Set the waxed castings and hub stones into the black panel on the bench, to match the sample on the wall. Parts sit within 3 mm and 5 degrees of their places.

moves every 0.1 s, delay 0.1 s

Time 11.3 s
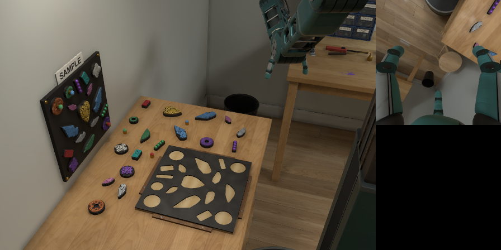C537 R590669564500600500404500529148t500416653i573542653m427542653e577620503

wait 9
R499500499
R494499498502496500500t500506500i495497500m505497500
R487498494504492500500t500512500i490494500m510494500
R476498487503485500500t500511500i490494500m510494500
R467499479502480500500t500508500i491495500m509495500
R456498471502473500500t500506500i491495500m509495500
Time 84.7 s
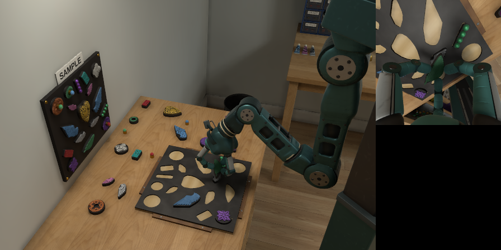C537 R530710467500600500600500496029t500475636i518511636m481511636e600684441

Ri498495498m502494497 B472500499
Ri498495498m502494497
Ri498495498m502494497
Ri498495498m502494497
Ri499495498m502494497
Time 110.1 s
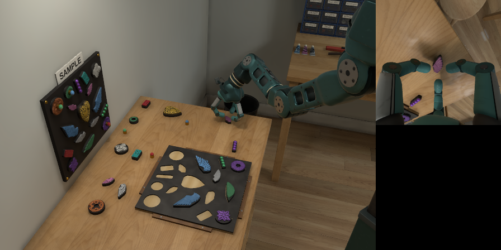C537 R543719553500600500600500504035t500474637i522513637m477513636e583659491

R499514499
R500509500
R500504500
R500501500
hold
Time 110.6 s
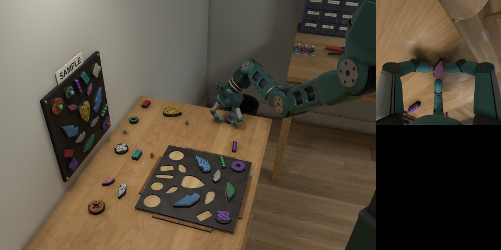C537 R543724553500600500600500504035t500474637i522513637m477513636e582659491

hold
R500501500t500505500i496497500m504498500
R500502500
Rt500505500i495497500m504498500
Rt500504500i495497500m504497500
Rt500499499i499499499m501499499
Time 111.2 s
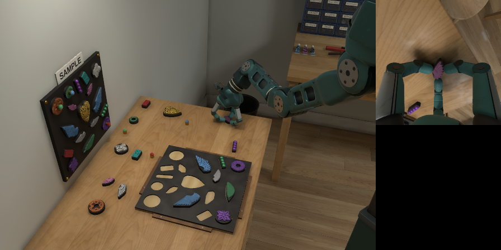C537 R543724553500600500600500504026t500479637i518510637m481511637e582659491

Rt500501498i496498497m504498497
Rt500504496i493496494m507496495
hold
Rt500506498i493496496m507496497
R500499500t500506497m506496497
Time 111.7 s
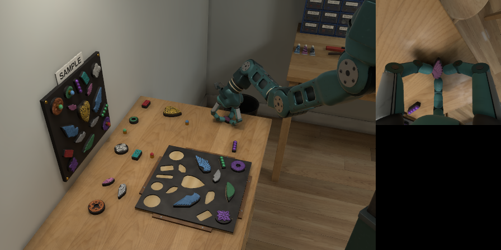C537 R543724553500600500600500504024t500478636i517510636m483510635e582659491

R500493500
R499485499i493495496
R496476493
R490472484
R480478469
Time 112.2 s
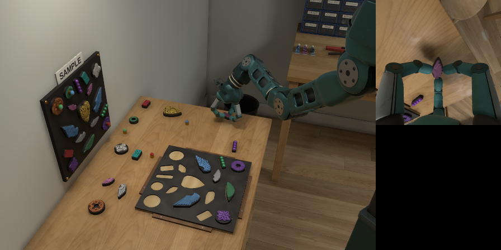C537 R542717551500600501600500504024t500478636i517510636m483510636e582660490

R471489455
R467497448
R466499447i493495495m506496497
R465500447i493495495m505496497
R466500447i493495495m505496497
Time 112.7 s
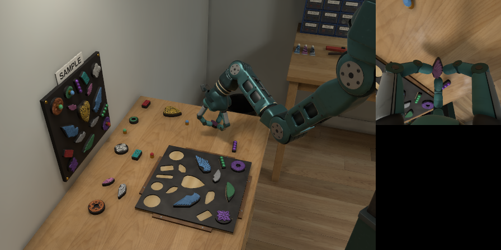C537 R527712528500600501600500504024t500478636i516510636m483510636e579670475

R466500447i493494495m505495497
R466500447i494494495m505495497
R466501448i494494495m505495497
R466501448i494494495m505495496
R468501452i494494495m505495496
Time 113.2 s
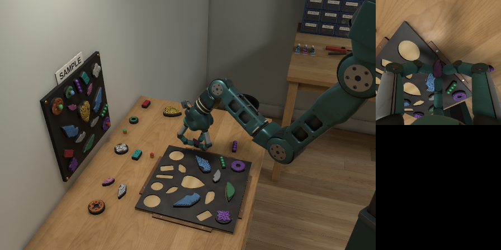C537 R510713500500600501600500504024t500478636i516510636m483510636e575676460

R472502456499499500500i494494495m505495496
R479506467i494494495m505495497
R486510477i494494495m505495497
R493512488i494494495m505495497
R497509496i494494495m505495496
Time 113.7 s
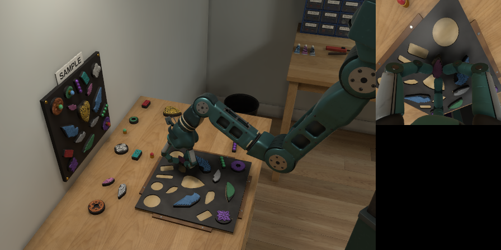C537 R499716482500600500600500505024t500478636i516510636m483510636e571677452

R499505500i494493495m505495496
Ri494493494m505495496
Ri494493495m505495497
Ri494493495m504495497
Ri494493495m504495497
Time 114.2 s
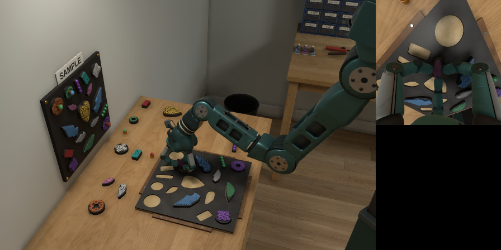C537 R498718482500600500600500505024t500478636i516510636m483510636e571677451

Ri494493495m504495497
Ri494493495m504495497
Ri494493495m504495497
Ri494493495m504495497
Ri494493495m504495497
R501501500501501500500i494493495m504495497
R502504499501507501500i495493495m504495497
R503507498501512501500i495493495m504495497
R502509498501509500500i495493495m504495497
R501508499501504500500i495493495m504494497
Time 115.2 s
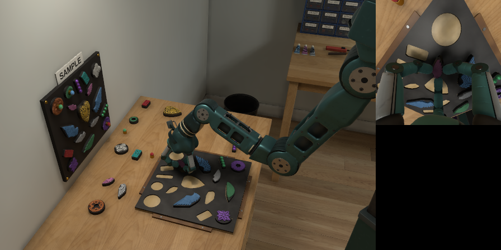C537 R499719482499600501600501496024t500478636i516510636m483510636e573678449

R500507499i495493495m504494497
R500505500i495493495m504494497
R500503500i495493495m503495497
Ri495493495m503495497
Ri495493495m503494497
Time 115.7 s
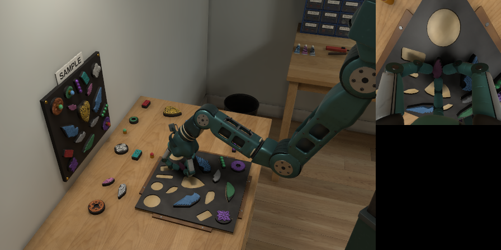C537 R499722481499600502600501493024t500478636i516509636m483510636e574678449

Ri495493495m503494497
Rt500505498i496495497m502496498
R500501500t500502499i499498499m501499499
Rt500499500i501500500m499500500
Rt500498500i501501500m499501500
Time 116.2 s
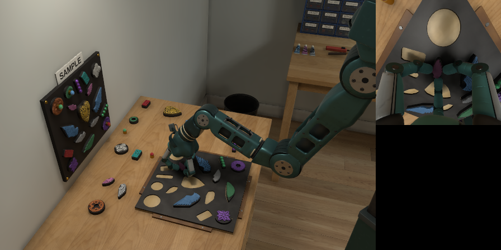C537 R499722481499600502600501493024t500478637i517510636m483510636e574678449

R500499500t500498500i502501500m498501500
R500492500t500498500i503502500m497501500
R498485501t500498500
R489481507t500499500i503501500m498501500
R478481515500499500500
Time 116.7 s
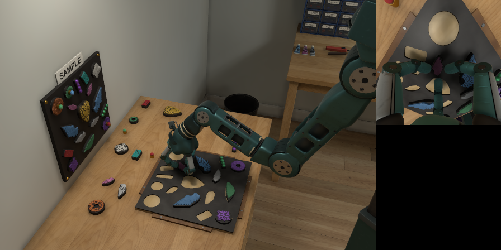C537 R499718482499600502600501493031t500475637i520511636m480511636e574678449

R463487526t500501500
R453495533499498500500
R452499533
R458501530499499500500
R468503522
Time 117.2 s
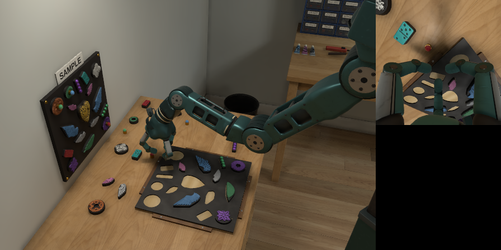C537 R479714495500600500600500495032t500476637i521512636m479512636e555666460

R479505515500499501500
R489508508
R496508503
hold
R500502500
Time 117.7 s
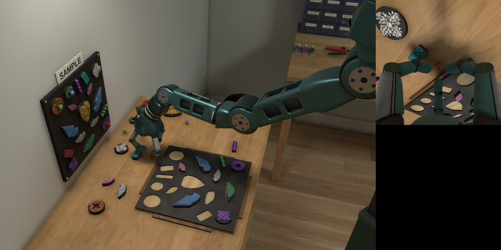C537 R471717501500600500600500496032t500476637i521512636m479512636e545654467

hold
hold
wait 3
R500504499t500505500i496498500m504498500
R500508498
R500510498t500501500i499499500m501499500
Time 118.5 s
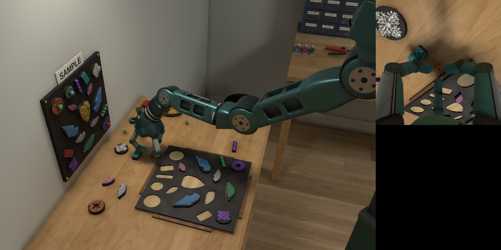C537 R471719500500600500600500496028t500478637i519511636m481511636e545654467

R500510500t500501499i498499499m502499499
R500509500t500501500i499499500m501499500
R500507500t500501499i498499499m502499499
Rt500503499i495497498m505497498
Rt500501500i499500500m501500500
